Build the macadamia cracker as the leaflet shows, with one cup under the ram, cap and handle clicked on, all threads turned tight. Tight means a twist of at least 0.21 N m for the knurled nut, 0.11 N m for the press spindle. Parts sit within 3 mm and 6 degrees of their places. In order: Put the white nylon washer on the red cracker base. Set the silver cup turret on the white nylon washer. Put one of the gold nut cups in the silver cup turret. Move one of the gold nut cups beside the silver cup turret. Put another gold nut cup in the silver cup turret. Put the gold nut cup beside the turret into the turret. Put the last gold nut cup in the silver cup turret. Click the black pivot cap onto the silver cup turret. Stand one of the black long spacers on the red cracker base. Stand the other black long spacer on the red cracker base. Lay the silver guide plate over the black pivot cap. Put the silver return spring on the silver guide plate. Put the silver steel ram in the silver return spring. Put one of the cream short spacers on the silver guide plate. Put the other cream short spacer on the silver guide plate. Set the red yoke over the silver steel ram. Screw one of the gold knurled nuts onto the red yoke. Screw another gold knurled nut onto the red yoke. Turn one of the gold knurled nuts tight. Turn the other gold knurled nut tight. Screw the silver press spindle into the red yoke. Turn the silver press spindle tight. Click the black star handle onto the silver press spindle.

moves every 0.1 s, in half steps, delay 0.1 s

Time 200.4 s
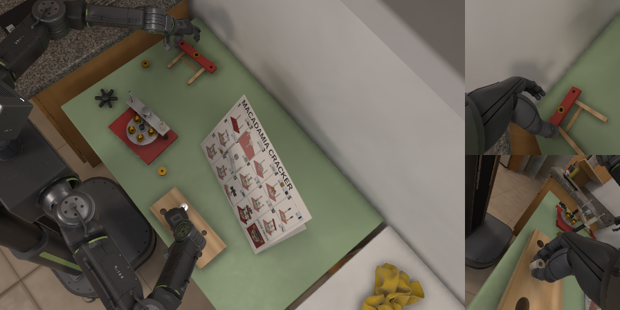C571 R471878319500600500447500585014t512523605i521548607m506551606r492534556l482533550e462792245 L478851469500600500414500450058t512496605i520425605m506425606r492466555l482467550e382800454

Rt502516497i499490498m499497498r500500498l501500498
R497488500t501515497r500500497
R497468500t501513497i498491497m500495498
R496442505r500500498l501500498e472500483
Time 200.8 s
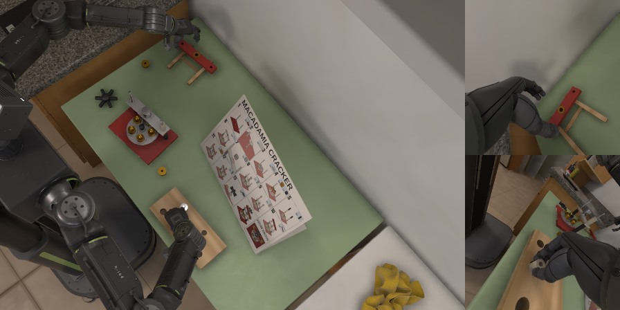C571 R471878319500600500448500585012t512525605i522547607m505551606r492534554l482533549e461792245 L478851469500600500414500450058t512496605i520425605m506425606r492466555l482467550e382800454

R497416512500498500500t503512497r500500498
R501406537500492500500t504513496i497491496m500494497r500500498l500500498
R506408571500480500500t505515496i497490496r500500498l500500498
R509416604498470501500t505516495i496490496m500493497r500500498
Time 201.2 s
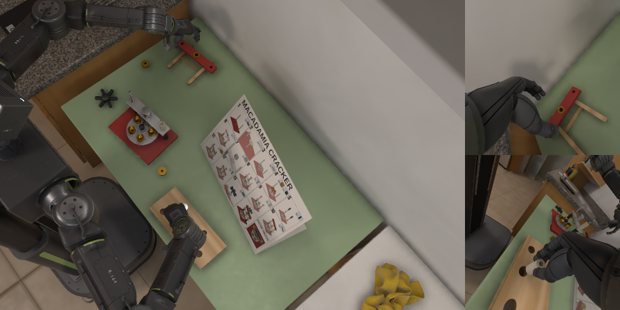C571 R472866321501600500447500585011t510525605i522546607m505551606r492533551l483533546e457792242 L478851469500600500414500450058t512496605i520425605m506425606r492466555l482467550e382800454

R510422623498464501500r500500498l500500498
R504428630500468500500l500501498
R493434633500476500500i497489496r499501498
R477446635502492499500
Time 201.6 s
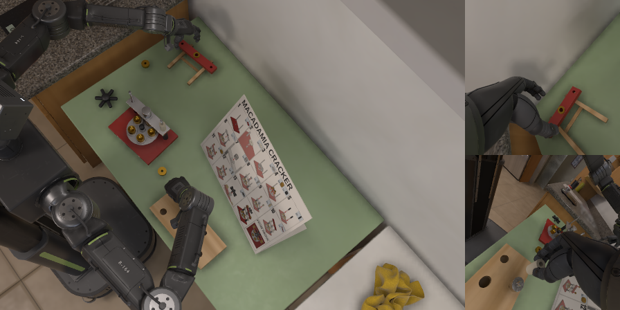C571 R474854339500600499433501574011t511525605i520547607m505550605r492533549l482533544e473792254 L478852469500600500414500450058t512496605i520425605m506425606r492466555l482467550e382800454

R460458636503508500500
R445472635503522500500e564482614 Le502502499
R432482632503534500500e556478620
R425486630503538500500
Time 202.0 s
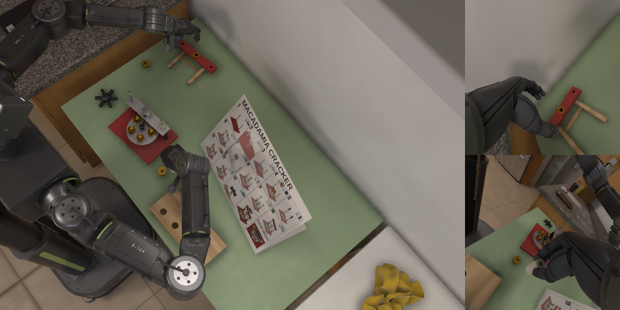C571 R469846361501600499433501574011t512525605i521547607m505550605r491534548l482534543e486790273 L478851469500600500414500450058t512496605i520425605m506425606r492466555l482467550e382800454

R420484626503536500500
R419480625503530500500
R419474625503524500500e519474654
R419470625504520499500e508470652
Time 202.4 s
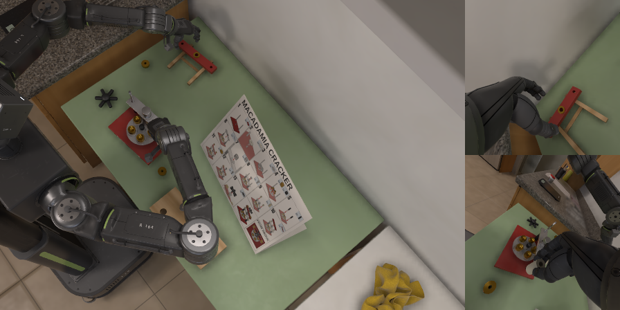C571 R457844382501600498448502585011t512525605i521547607m505550605r491534548l482534543e494786294 L478851469500600500414500450058t512496605i520425605m506425606r492466555l482467550e382800454

R419466625504516499500e493468656
R420464623503512500500
R422464619503512500500
R430470609503510500500
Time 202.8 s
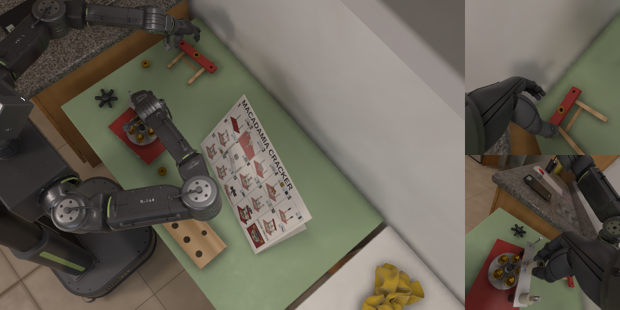C571 R445839402501600499457502590011t513525605i521546606m505550605r491534548l482534543e494781320 L478851469500600500414500450058t512496605i520425605m506425606r492466555l482467550e382800454

R439478594503510500500
R453490571503508500500
R473508543
R487514520503504500500
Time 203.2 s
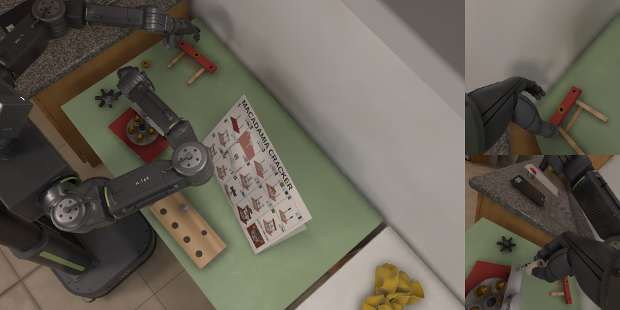C571 R434835418501600499461501592011t513525605i521546606m505550605r491534548l482534543e488779339 L478851470500600500414500450058t512496605i520425605m506425606r492466555l482467550e382800454

R496514505
R499506498t501512497i498492497m500495498r500501499l500501500
hold
hold
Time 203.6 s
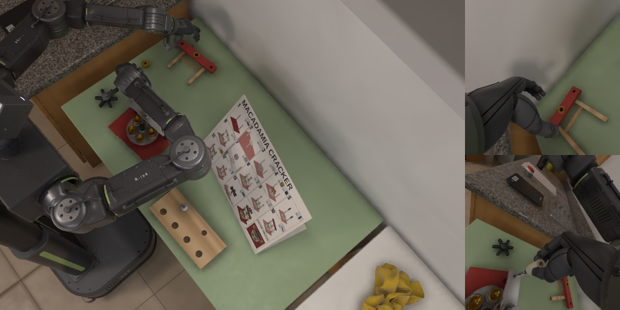C571 R433837421500600500463500593011t513525605i521546606m505550605r491534548l482534543e487780342 L478851470500600500414500450058t512496605i520425605m506425606r492466555l482467550e382800454

Rr500501500
hold
R500500497
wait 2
R501500494503500500500
R501502492
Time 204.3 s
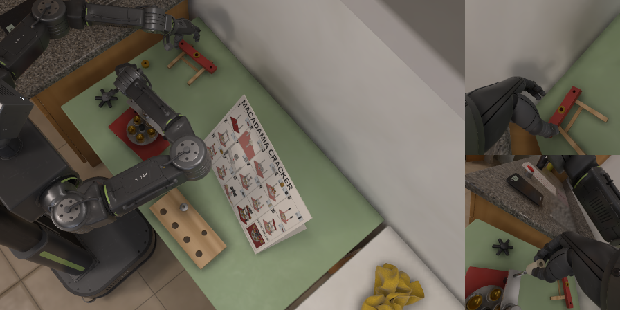C571 R433837421500600500463500593011t512524605i521546606m506550605r492536547l482535543e487780341 L478851470500600500414500450058t512496605i520425605m506425606r492466555l482467550e382800454

R501506492
R501510494501500502500e502500496
R499512498e502502499
R499512498
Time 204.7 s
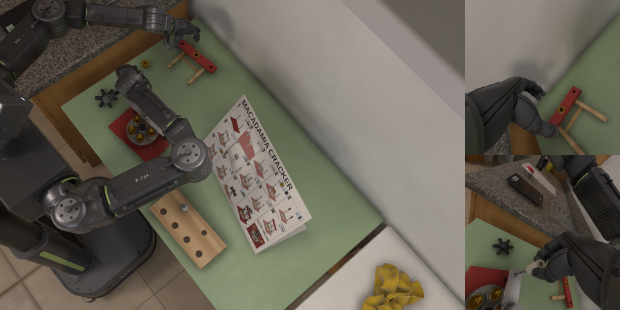C571 R433838420500600501463499593011t512524605i521546606m506550605r492536547l482535543e488781340 L478851469500600500414500450058t512496605i520425605m506425606r492466555l482467550e382800454

R499510498
R499508498
hold
R498502497
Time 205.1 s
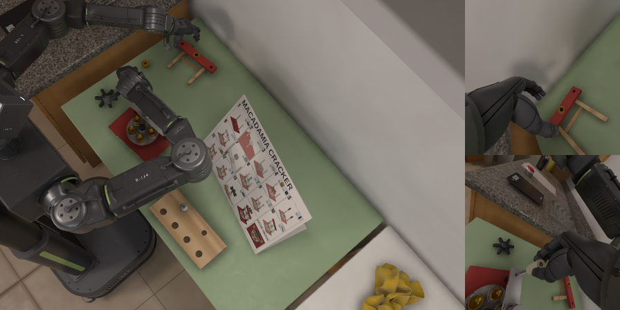C571 R433840421500600501463499593011t512524605i521546606m506550605r492536547l482535543e488781340 L478851470500600500414500450058t512496605i520425605m506425606r492466555l482467550e382800454

hold
hold
hold
R499506498
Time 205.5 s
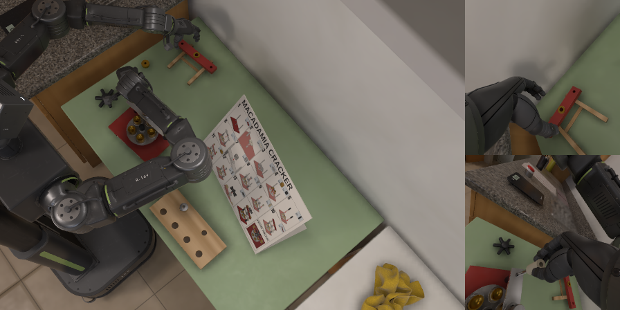C571 R433840420500600501463499593011t512524605i521546606m506550605r492536547l482535543e488782340 L478851470500600500414500450058t512496605i520425605m506425606r492466555l482467550e382800454

R497514500
R497518500
R497518500
hold
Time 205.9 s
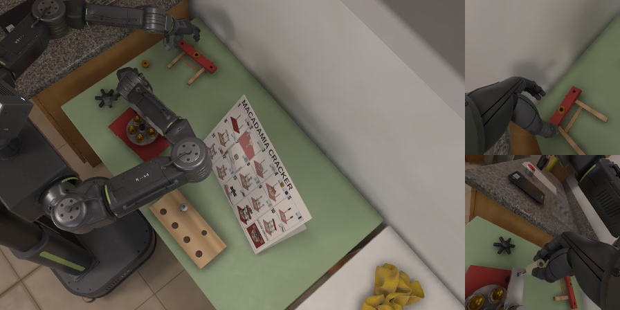C571 R433842421500600501463499593011t512524605i521546606m506550605r492536547l482535543e488783341 L478851470500600500414500450058t512496605i520425605m506425606r492466555l482467550e382800454

R498506497
hold
hold
hold
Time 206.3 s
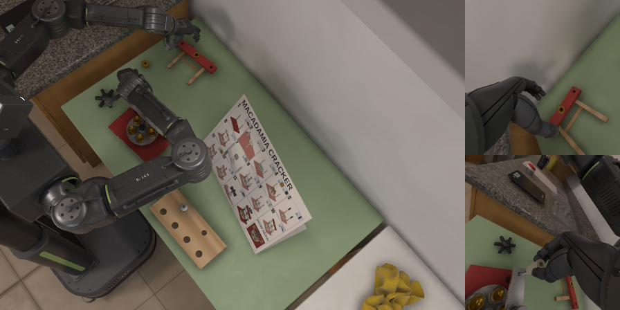C571 R433844421500600501463499593011t512524605i521546606m506550605r492536547l482535543e488784341 L478851470500600500414500450058t512496605i520425605m506425606r492466555l482467550e382800454

R499508498
R499520498
R499538498
R499550498
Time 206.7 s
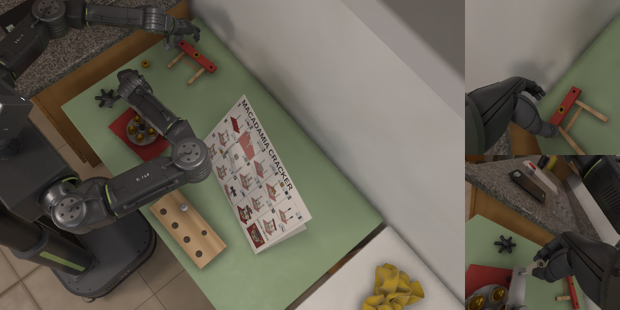C571 R433845421500600501463499593011t512524605i521546606m506550605r492536547l482535543e488785341 L478851470500600500414500450058t512496605i520425605m506425606r492466555l482467550e382800454

R499554498
R499552496
R498540497
R498528497
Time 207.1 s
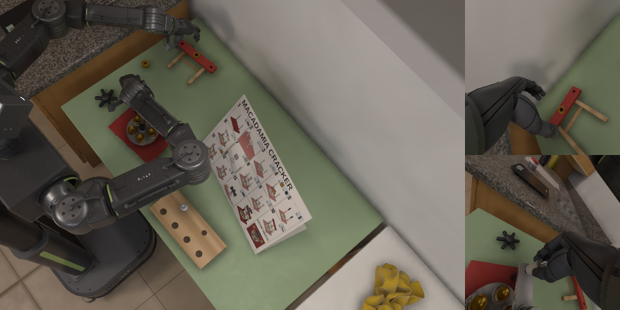C571 R433854421500600501463499593011t512524605i521546606m506550605r492536547l482535543e487790342 L478851470500600500414500450058t512496605i520425605m506425606r492466555l482467550e382800454

R498516497
hold
Rt502513496i498494498
R499502498498502501500t502514496i498493498m499494497
Rt503516495m499493497
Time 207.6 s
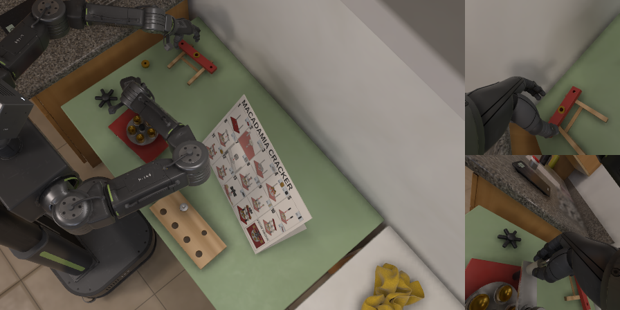C571 R433857421500600501463499593011t512525605i521546606m506551605r492536547l482535543e487793342 L478851470500600500414500450058t512496605i520425605m506425606r492466555l482467550e382800454

Rt503517495i497491497
R499500498500500500500
Rt501508498i499495499m500496499 L502514503500494500500
R499498498t500499500i501500500m501500500 L508538511500482500500
R499496498i500501500m500501500 L517568519500470500500
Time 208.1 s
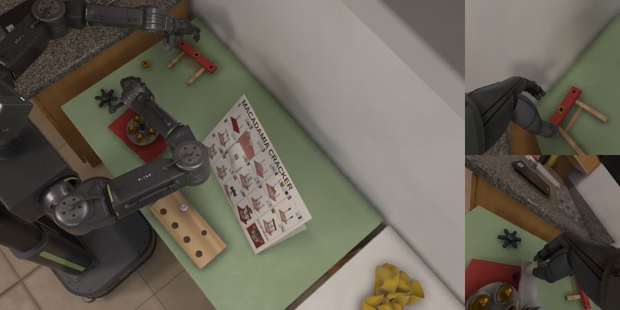C571 R433857421499600501463499593011t512525605i521546607m505551605r492536547l482535543e487793342 L478852470500600500414500449058t512496605i520425605m506425606r492466555l482467550e382800454

R499494498t500499500i500502500m500502500 L523588523500462500500
R497480492t500499500i500503500m500502500e500480500 L527592525502462499500
R496458485500498500500t500498500i500503500m500503500 L529580525502466499500e571536438
R490458460500494500500t501493500i499512500m500508500r500500501l500500501 L525562519502474499500
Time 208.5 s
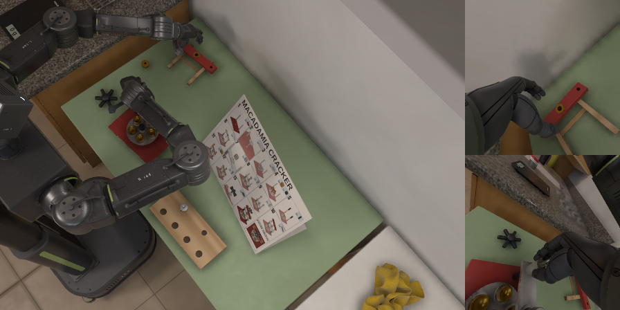C571 R433856421499600501463499593016t511523605i521548607m505553605r492536547l482535543e487792342 L481864474499600499424499435058t512496605i520425605m506425606r492466555l482467550e389806449

R485486424500488500500t501489499i500516499m500513499r500498505l501498503 L517540512502480499500
R492524393500484500500t501486500i499518499m500516500l500498504 L508524504
R511550379499482498500t501486500i499516499m500517500r500499503
R534560376499484498500t500492500m500509500r500500502
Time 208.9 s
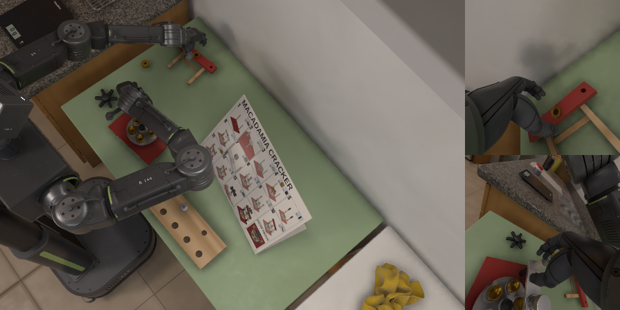C571 R431853411499600501459499591041t512512605i521564606m505566605r492534551l482533546e490789336 L485873477500600499433499426058t512496605i520425605m506425606r492466555l482467550e397810441

R552564377499486498500m500502500r500500502l501500501 L497500500502498499500
R565564380497488500500l501500501e517510374
R573562384m500499500r500500502l501500501e510496374
R579558389l500500502e501490379
